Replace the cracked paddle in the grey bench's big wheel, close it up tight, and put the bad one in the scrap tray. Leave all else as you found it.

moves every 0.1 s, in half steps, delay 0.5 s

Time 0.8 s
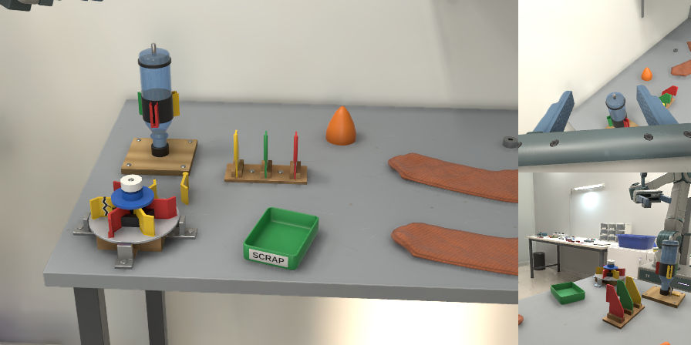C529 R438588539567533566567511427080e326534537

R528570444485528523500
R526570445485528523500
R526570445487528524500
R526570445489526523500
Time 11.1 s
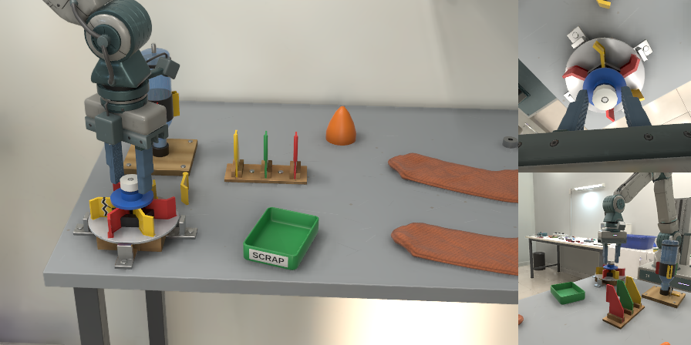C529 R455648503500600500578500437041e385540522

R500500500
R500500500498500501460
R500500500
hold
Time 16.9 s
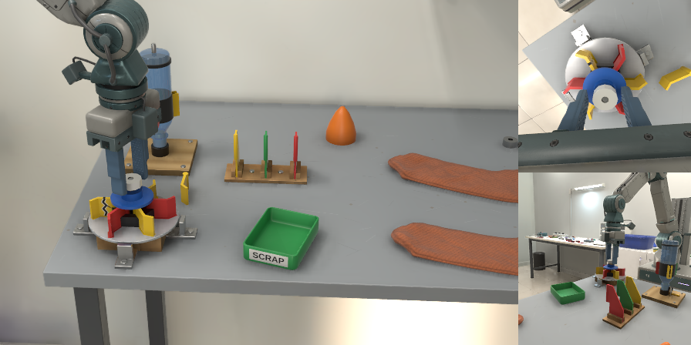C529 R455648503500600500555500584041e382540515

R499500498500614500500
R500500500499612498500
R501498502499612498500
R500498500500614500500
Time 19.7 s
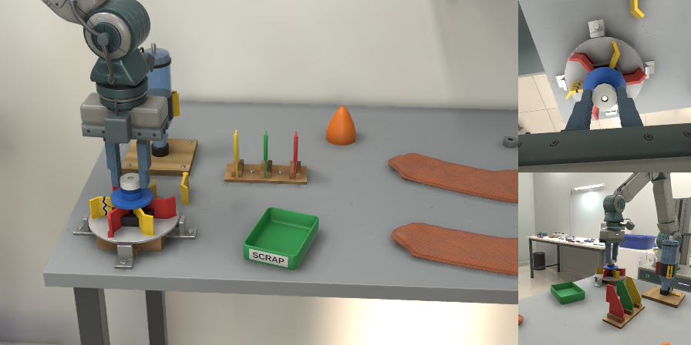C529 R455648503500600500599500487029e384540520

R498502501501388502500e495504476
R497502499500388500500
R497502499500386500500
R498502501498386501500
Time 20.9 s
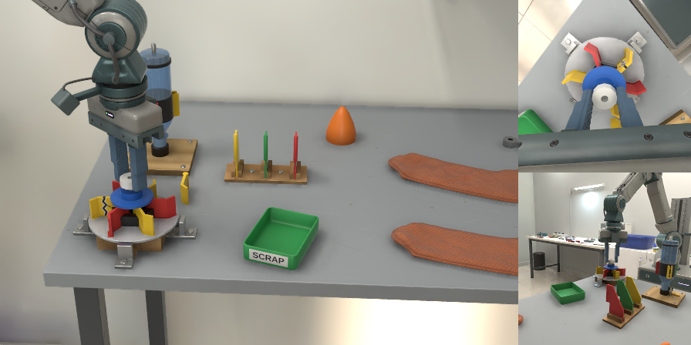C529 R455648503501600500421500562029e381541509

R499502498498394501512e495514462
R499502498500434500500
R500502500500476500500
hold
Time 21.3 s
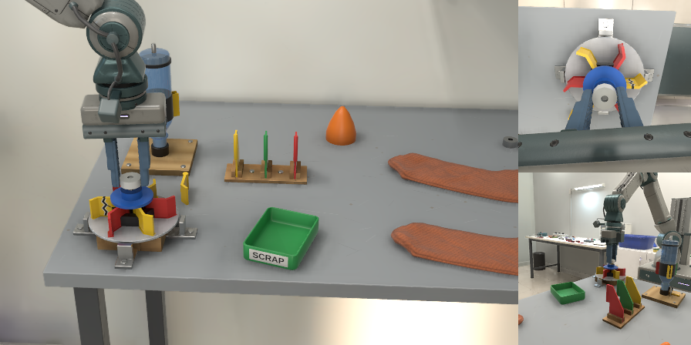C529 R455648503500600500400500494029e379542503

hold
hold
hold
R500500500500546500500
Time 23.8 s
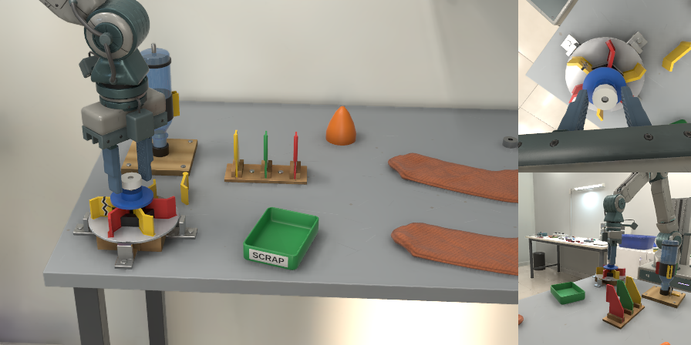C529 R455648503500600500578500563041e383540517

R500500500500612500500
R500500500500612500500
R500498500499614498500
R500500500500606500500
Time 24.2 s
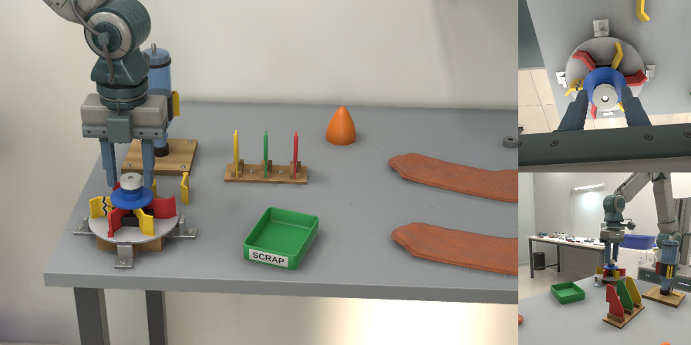C529 R455648503500600500600500495041e384539521

R500500500500566500500
R500500500500524500500
hold
R500500500500500500460
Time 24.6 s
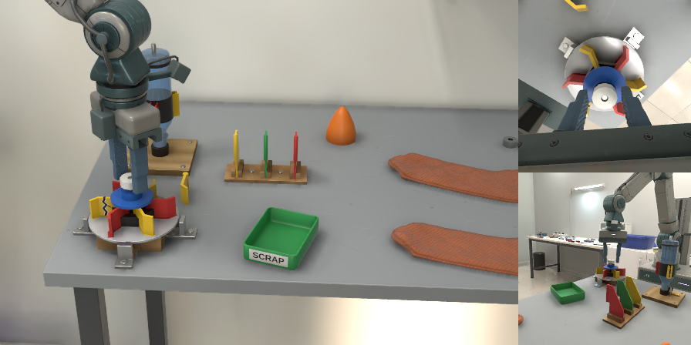C529 R455648503500600500555500416041e385540524

R500500500500500500460
R500500500500500500470
hold
hold
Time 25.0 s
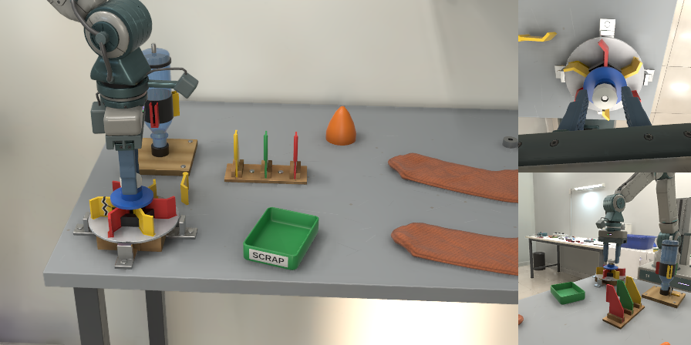C529 R455648503500600500507500400041e386540526

hold
R500500500500454500500
R500500500500408500500
R500500500500388500500
R500500500500386500500
R500500500500386500500
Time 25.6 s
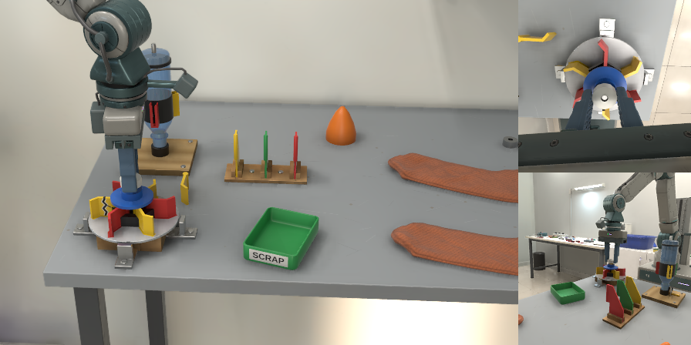C529 R455648503500600500507500400029e386540526

R500500500500386500500
R498500501500388500500e494500479
R498500501500388500500
R498500501500386500500
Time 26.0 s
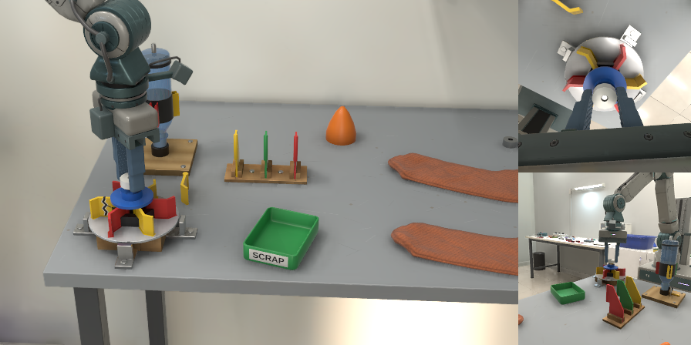C529 R455648503500600500557500418029e385540524

R498500501498386501500
R498502501499386503500
R498502501499386503500
R498502501501388502500
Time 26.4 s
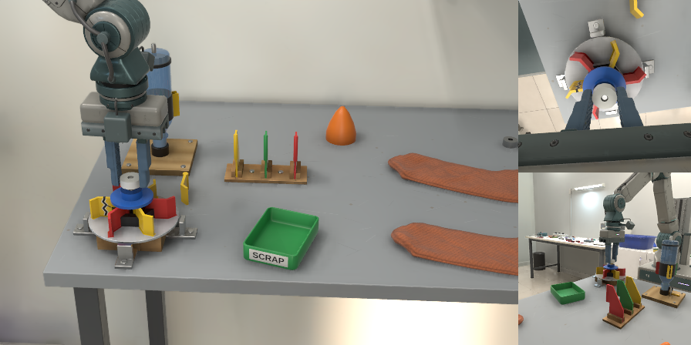C529 R455647503501600500600499497029e384539521

R498502501500388500500
R498502501498386501500e495504476
R498502501498386501500
R497502499499388503500
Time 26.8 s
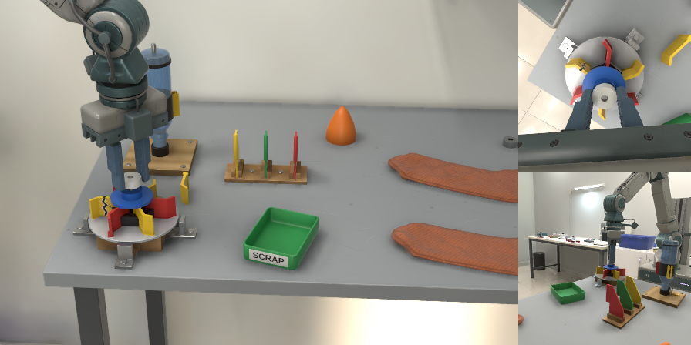C529 R455647503501600500569500572029e383540517

R497502499498388501500
R497502499498386501500
R497502499498386501500
R497502499498386501500
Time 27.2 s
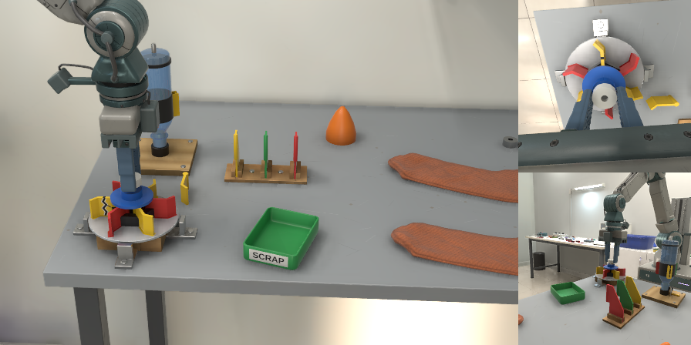C529 R455647503500600500493500600029e382540513

R499502498498386501500
R499502498498388501500e495510467
R499502498498388501500
R499502498500386500500
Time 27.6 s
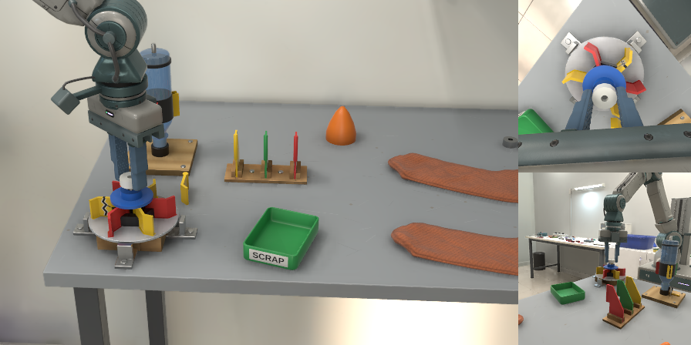C529 R455647503501600500421500562029e380541509

R500502500498394501500
R500498500498434501500
R500494500499476498500
hold
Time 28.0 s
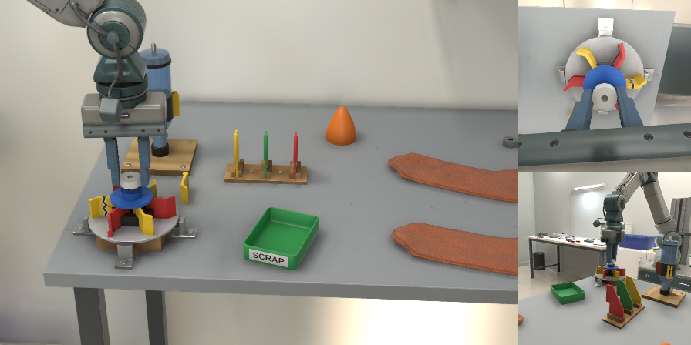C529 R455647503500600500400500494029e379542503

R500496500500500500500
hold
hold
R498502501
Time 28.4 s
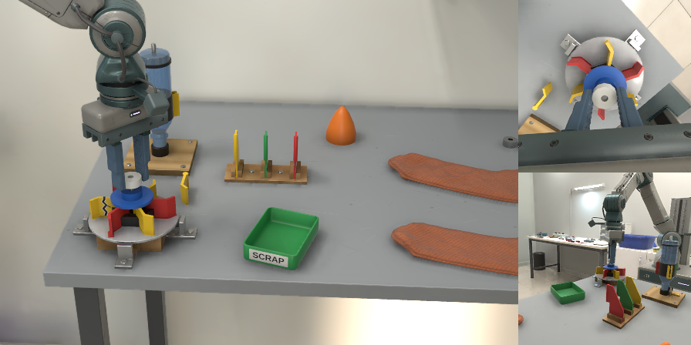C529 R455647503500600500428500431029e379544497

R500506500
hold
R499502498500500500512
hold
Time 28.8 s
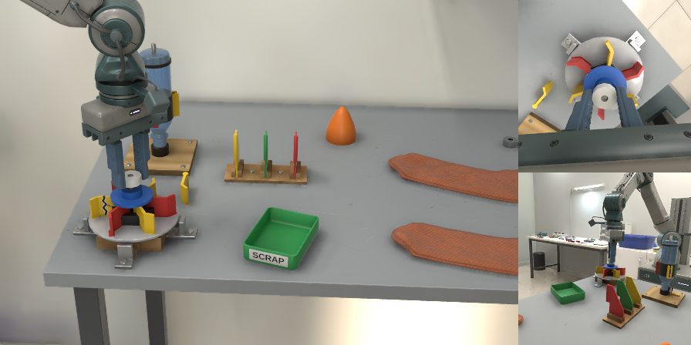C529 R455647503500600500429500430029e378544497

hold
R500500500
R500500500500508500500
R500500500500546500500
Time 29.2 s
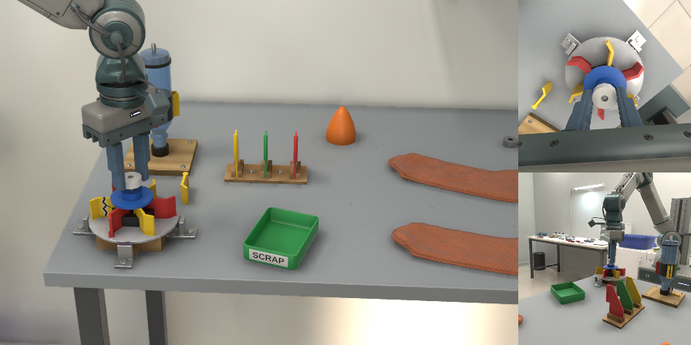C529 R455647503500600500429500430030e379544497

R501500502500588500500
R501500502500608500500
R500498500500612500500
R500500500499614498500
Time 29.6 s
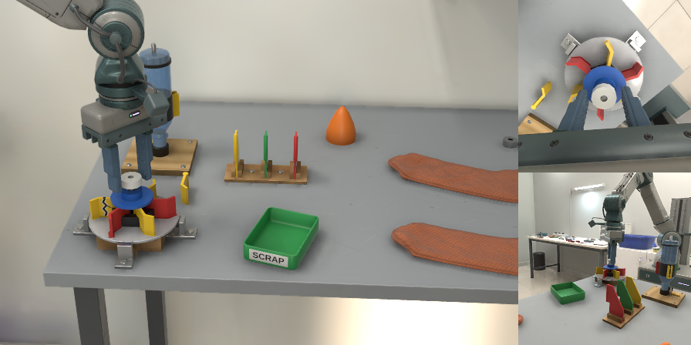C529 R455648503500600500429500430041e378544497

R500500500499614498500
R498500501500614500500
R500498500502612499500e504496516
R500498500502612499500
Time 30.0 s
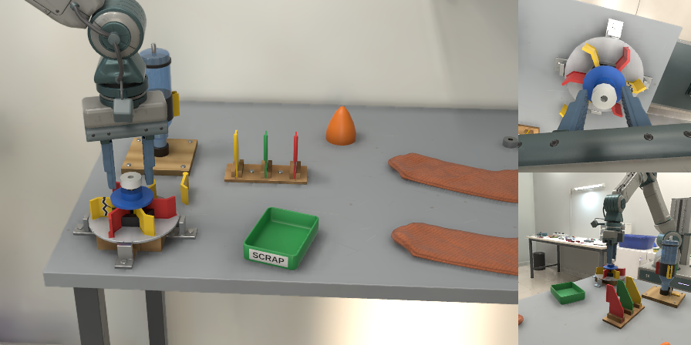C529 R455648503500600500401500486041e379543502

R500500500500614500500
R500500500500614500500
R500500500500612500500
R499500498500612500500
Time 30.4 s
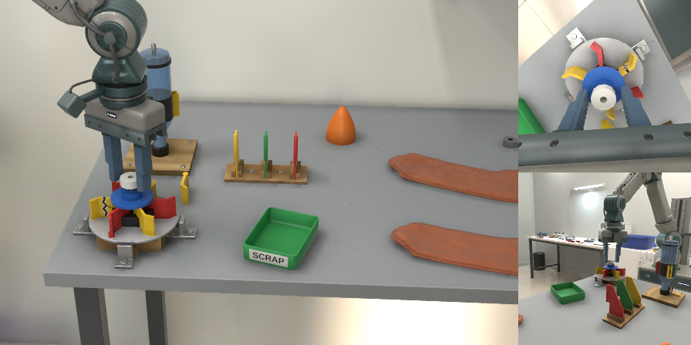C529 R455648503500600500417500556041e381541508

R500500500500612500500
R501500502500614500500
R500500500500614500500
R500500500500614500500
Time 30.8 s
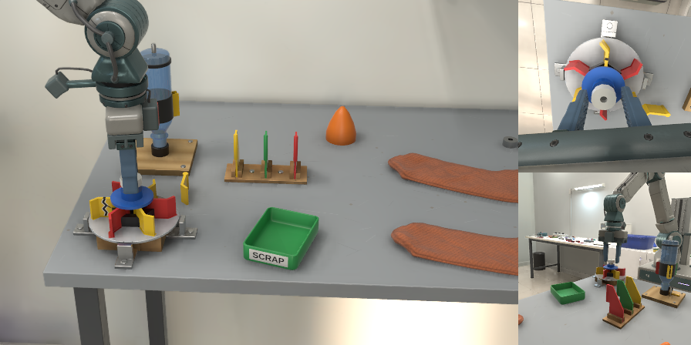C529 R455647503500600500496500600041e381540512

R500498500499612498500
R500498500499612498500
R500500500502614499500e502500508
R500500500502614499500
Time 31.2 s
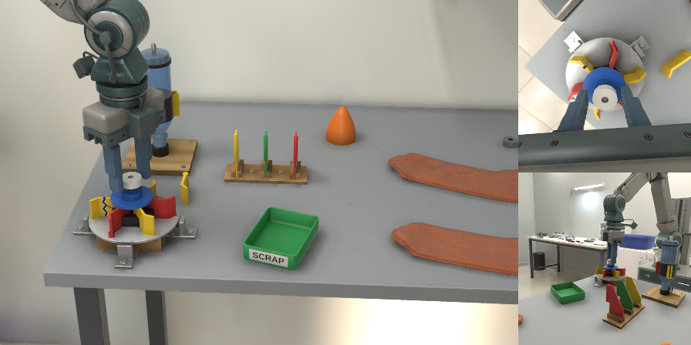C529 R455647503500600500571500570041e383540517

R499500498500612500500
R498500501500612500500
R500500500500614500500
R500500500500614500500
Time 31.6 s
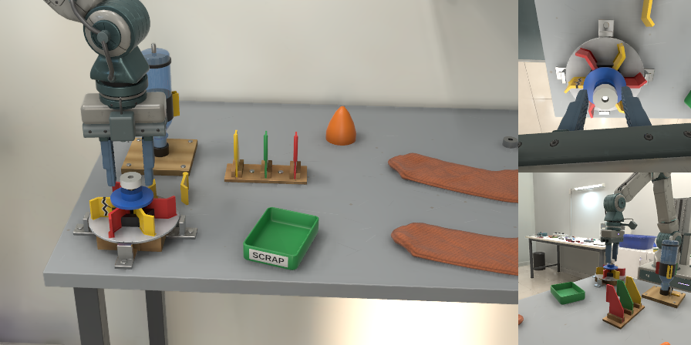C529 R455647503500600500600500495041e384539521

R500500500500606500500
R500500500500566500500
R500500500500524500500
hold
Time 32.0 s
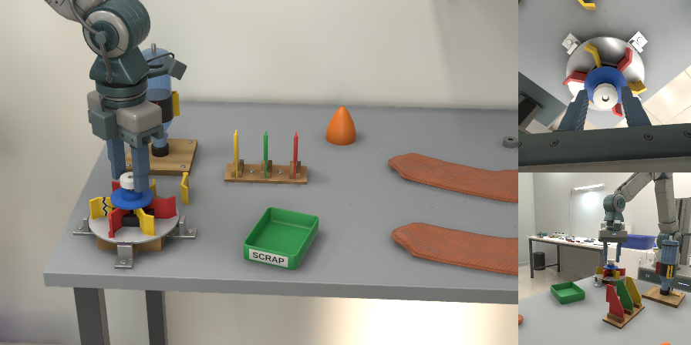C529 R455647503500600500563500422041e384539523

R500500500500500500460
R500500500500500500460
R500500500500500500460
hold
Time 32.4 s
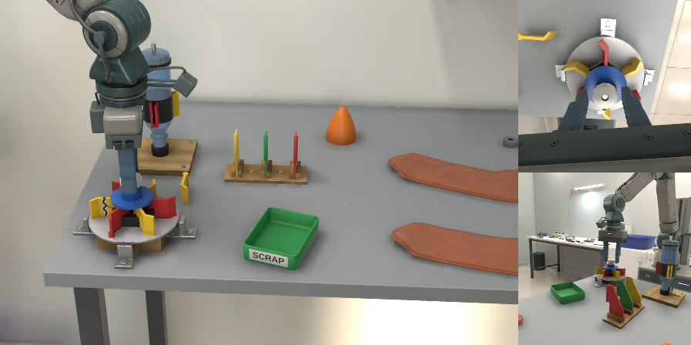C529 R455647503500600500508500400041e385540526

hold
hold
R500500500500500500490
R500500500500500500490
R500500500500500500490
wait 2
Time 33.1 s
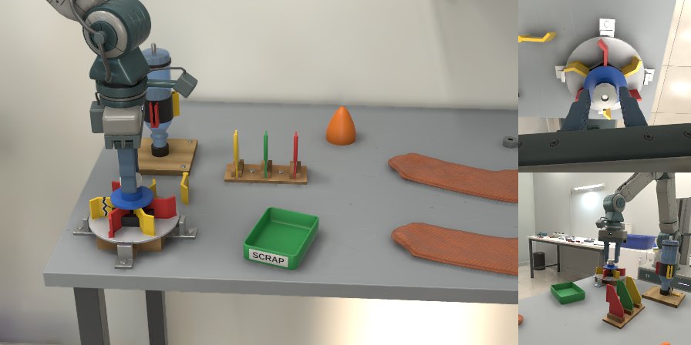C529 R455647503500600500507500400029e385540526

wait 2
R500500500500454500500
R500500500498406501500
R500500500500388500500
R500500500500388500500
R500500500500386500500e492500479
R499500503500386500500
R498500501500388500500
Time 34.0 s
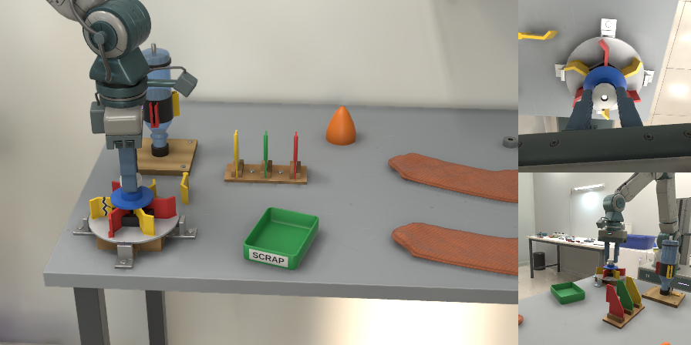C529 R455647503500600500510500401029e385540526

R499500503500386500500
R499500503500386500500
R498500501501386502500
R498500501501388502500
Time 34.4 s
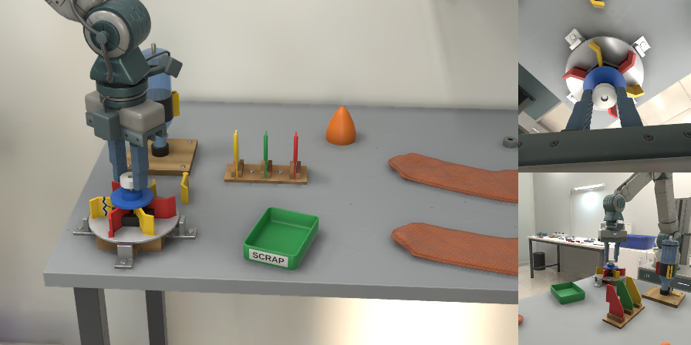C529 R455647503500600500585500448029e384540522

R498500501500388500500
R498500501500386500500e496502478
R498500501499386503500
R498500501499388503500
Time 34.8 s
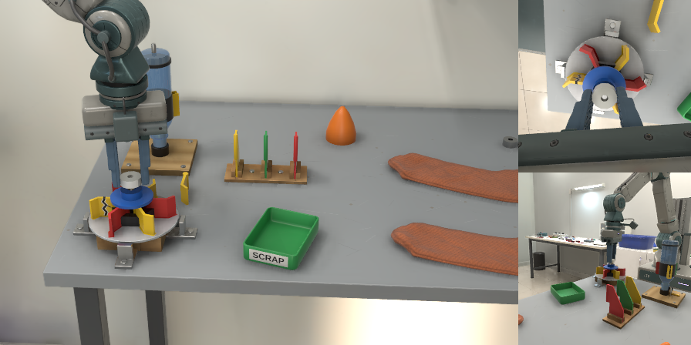C529 R455647503501600500596500528029e383540519

R498502501500388500500
R498502501500386500500
R498500501499386503500
R498500501499386503500
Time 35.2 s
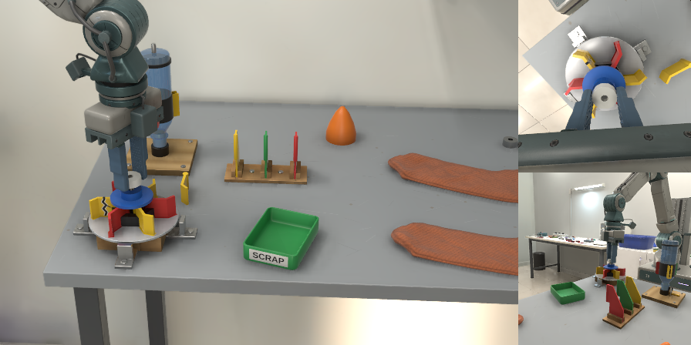C529 R455647503501600500544500590029e382540515

R498500501500388500500e494506470
R497500499500388500500
R499500498501386502500
R500500500499386503500
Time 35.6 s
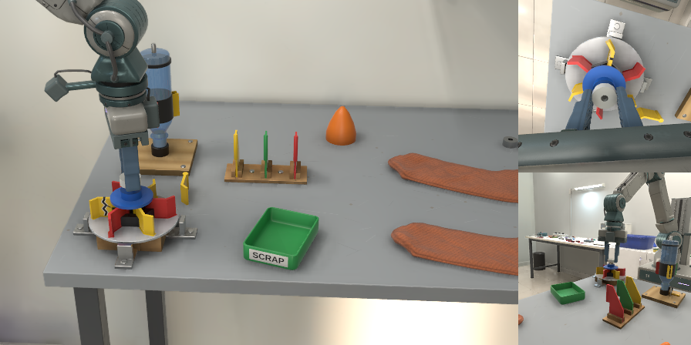C529 R455647503501600500463500593029e381540512

R500500500500388500500
R500500500500388500500
R500500500500394500500
R500496500500432500500
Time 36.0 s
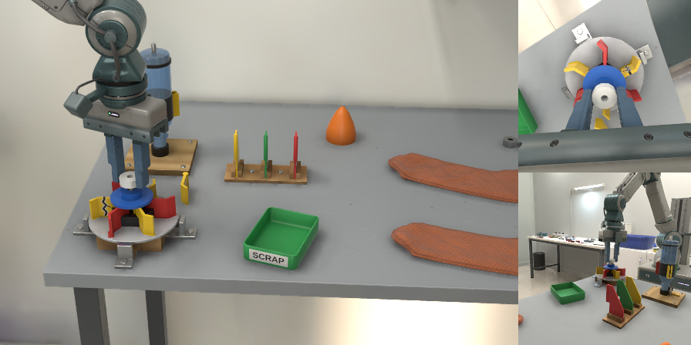C529 R455647503501600500406501535029e380541506

R498492501
hold
hold
hold
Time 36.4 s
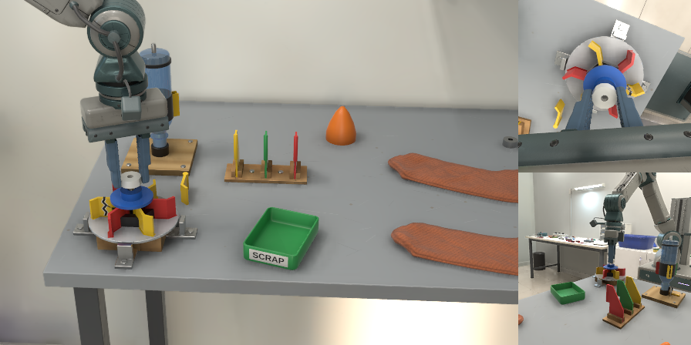C529 R455647503500600500411500454029e379543500

R500486500
R499472503500504500500
R487474518500514500500
R474492537500524500500
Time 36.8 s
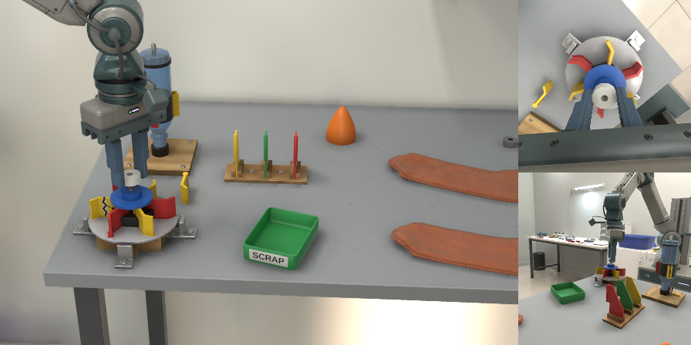C529 R454646503500600500429500430029e378544498

R463520556500530500500
R455544567500534500500
R454558570500536500500
R458564563500538500500
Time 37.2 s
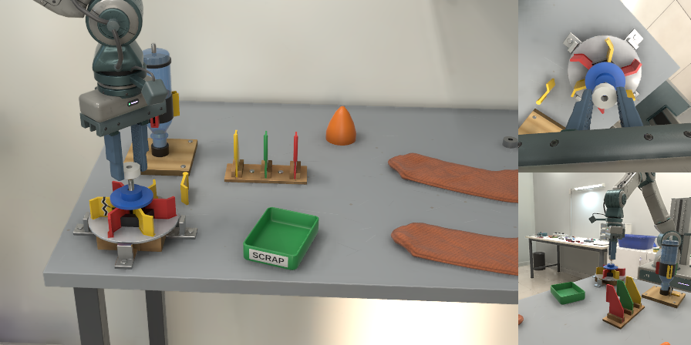C529 R454643504500600500427500431029e377543499

R470570544500534500500
R485570523502528499500
R494556510503520501500
R497536504500512500500
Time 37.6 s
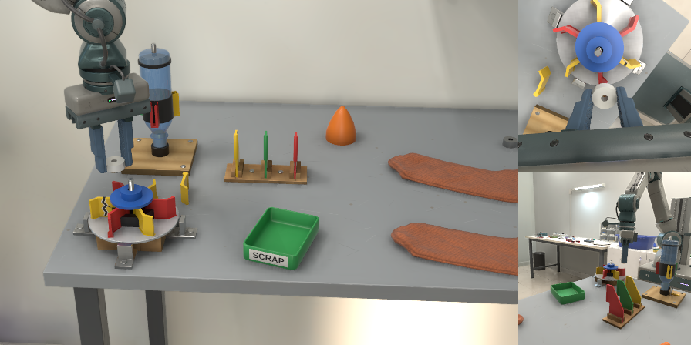C529 R446648516500600499413500450029e374539507

R500522500
R500516500
R502510499
hold
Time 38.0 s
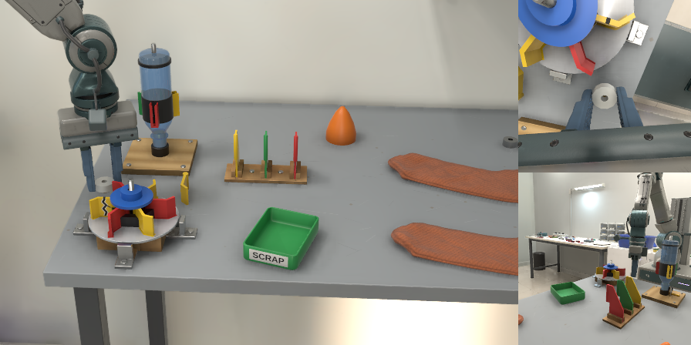C529 R440663524500600500404500471029e379540510

hold
R500500500
hold
hold
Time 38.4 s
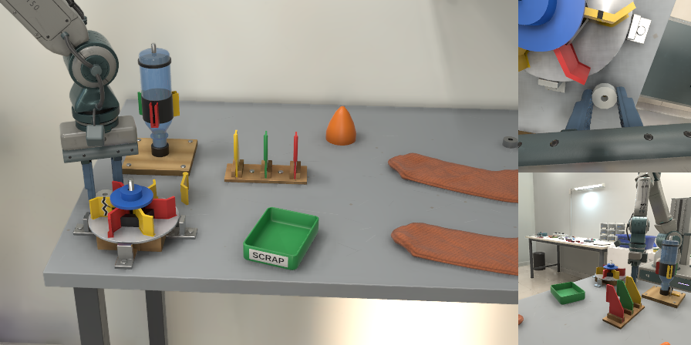C529 R440667524500600500403500475029e384542508

hold
R500500500500500500513
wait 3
R500488500
R499474498498498501500
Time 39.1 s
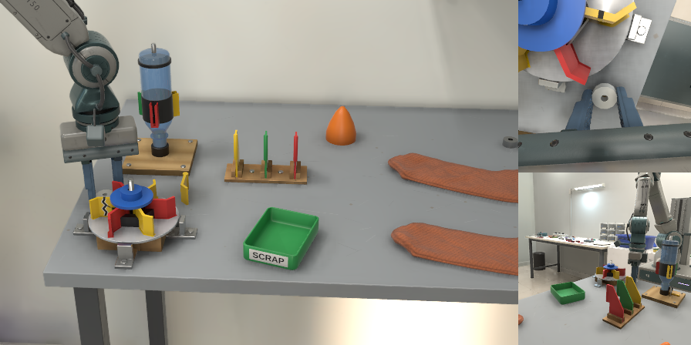C529 R440667524500600500403500475029e384542508

R500464496493492499500
R504462494487484495500
R508456489480478492500
R510450484476474492506
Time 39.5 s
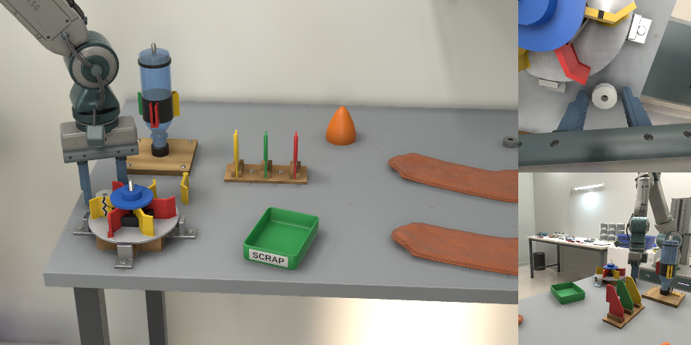C529 R440667524500600500403500475042e384542508

R517454471475474490500
R526462463476474487500
R530468456476474487500
R532470455477472485500
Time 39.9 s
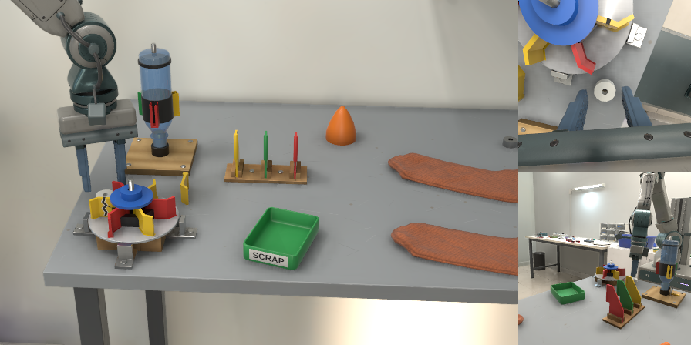C529 R441660523503600493406500467042e379539512

R533472455477472485500
R532472453479474484500
R532474457480474483500
R528476462482476482500
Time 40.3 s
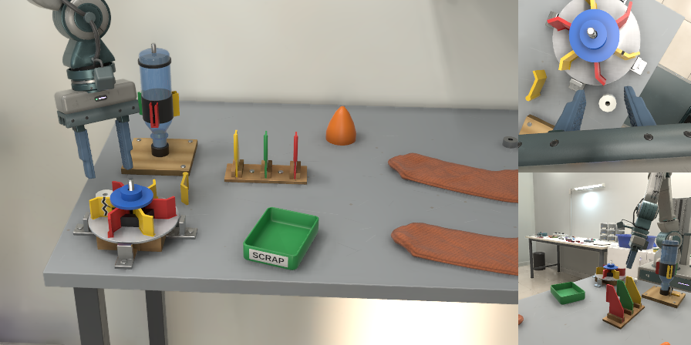C529 R445651517514596477414500449048e372536520

R522480471487482487500
R513486482491488491500
R506494490
R503498496
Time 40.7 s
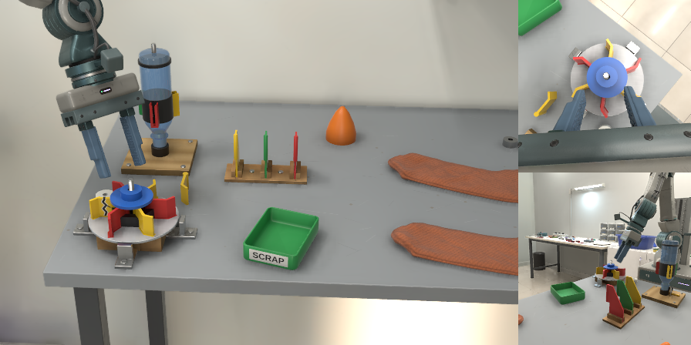C529 R452645507530589466426500433048e368534523

hold
hold
R498512501
R498524501
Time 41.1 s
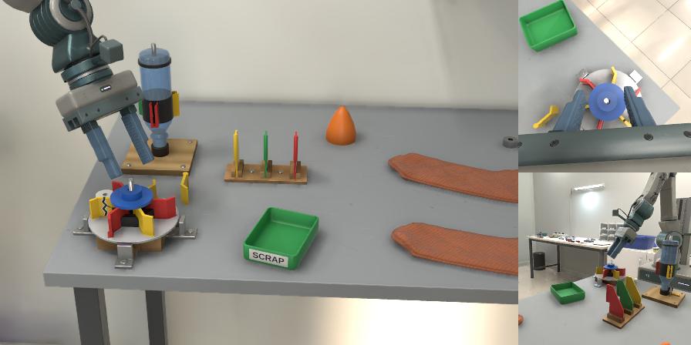C529 R456641502542583464435500424048e366534524

R500532500
R500534500
R500532500
R498526501
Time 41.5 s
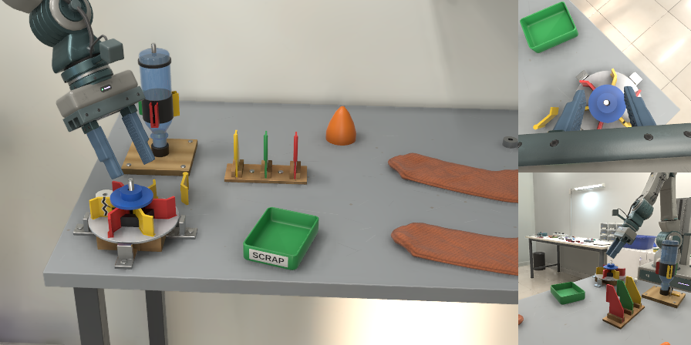C529 R456641502542583463435500424048e366534524

R498514501
hold
hold
R502500499499500498460
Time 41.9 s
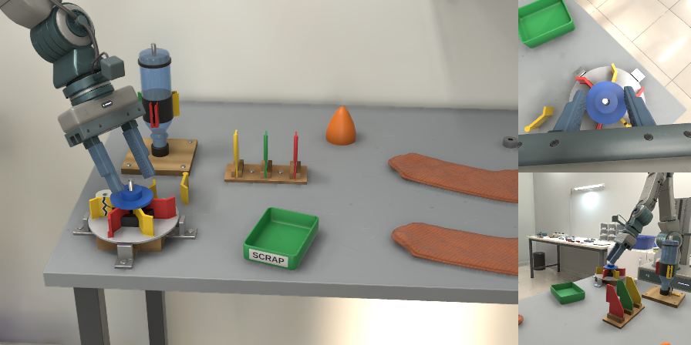C529 R456648502542583463434500424048e370535521

R502500499499500498460
R500500500500500500470
hold
hold
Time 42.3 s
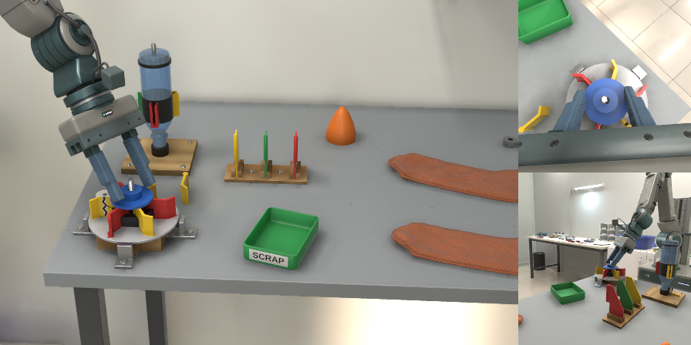C529 R456651502542583463434500424048e373536520

hold
R500486500
R500472500
R498462501
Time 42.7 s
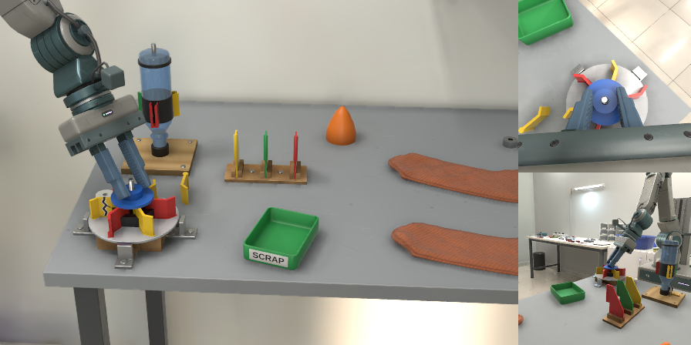C529 R456651502542583463435500424029e373536520

R500460500500498500500
R503458501500492500500
R509460505500484500500
R529472513500476500500
R550488524500468500500
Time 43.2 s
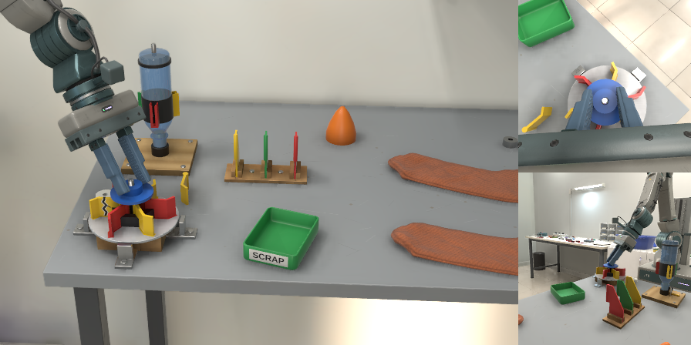C529 R456648502542583463434500425029e371535521

R563508529500462500500
R566520530500460500500
R567526532500460500500
R567528532500462500500e555528439
